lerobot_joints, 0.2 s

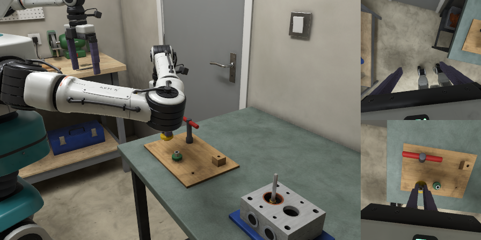R joints 69 57 -64 107 82 -101 67, 445 -292 87, 0 0 -100, -35 -94 0, 16. L joints 124 27 -103 96 120 -90 65, 430 102 254, 0 0 -100, 0 -100 0, 128. Torso joints 372. Camera -224 -902 535, 70 58 -41, 62 -78 -3
{"right_j1.pos": 69.3, "right_j2.pos": 56.9, "right_j3.pos": -63.7, "right_j4.pos": 106.5, "right_j5.pos": 81.5, "right_j6.pos": -101.3, "right_j7.pos": 66.9, "right_grip.pos": 12, "left_j1.pos": 124.1, "left_j2.pos": 27.4, "left_j3.pos": -103.4, "left_j4.pos": 96.2, "left_j5.pos": 120.0, "left_j6.pos": -90.2, "left_j7.pos": 65.3, "left_grip.pos": 100, "t1.pos": 372.0}

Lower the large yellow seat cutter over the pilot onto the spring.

{"right_j1.pos": 70.2, "right_j2.pos": 63.7, "right_j3.pos": -60.9, "right_j4.pos": 107.0, "right_j5.pos": 84.8, "right_j6.pos": -103.1, "right_j7.pos": 61.2, "right_grip.pos": 0, "left_j1.pos": 124.1, "left_j2.pos": 27.5, "left_j3.pos": -103.4, "left_j4.pos": 96.3, "left_j5.pos": 120.0, "left_j6.pos": -90.2, "left_j7.pos": 65.4, "left_grip.pos": 100, "t1.pos": 372.0}
